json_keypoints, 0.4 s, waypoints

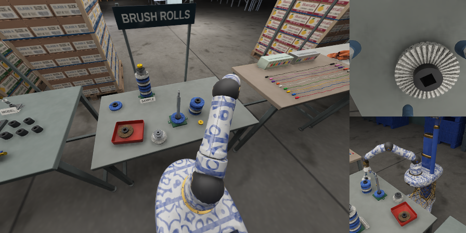R 480 -380 45, 0 0 -100, 80 -60 0, 132, tips 0 -74 147, 64 37 147, -64 37 146. Base. Head -17 50. Camera 14 129 724, 61 -18 -77, -29 -96 0
{"arm": {"points": [479.9, -380.9, 165.4, 419.7, -334.8, 45.4, 541.2, -425.8, 45.4], "thumb": [0.0, -73.8, 146.7], "index": [63.9, 37.3, 146.5], "middle": [-64.0, 37.0, 146.2]}, "base": [0.0, 0.0, 0.000], "head": [-0.293, 0.874]}

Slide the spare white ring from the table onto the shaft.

{"arm": {"points": [480.7, -382.0, 146.2, 420.8, -335.7, 26.0, 541.9, -427.6, 26.4], "thumb": [0.0, -73.7, 147.2], "index": [64.0, 37.4, 146.4], "middle": [-64.1, 37.1, 146.1]}, "base": [-0.1, 0.2, 0.000], "head": [-0.291, 0.873]}
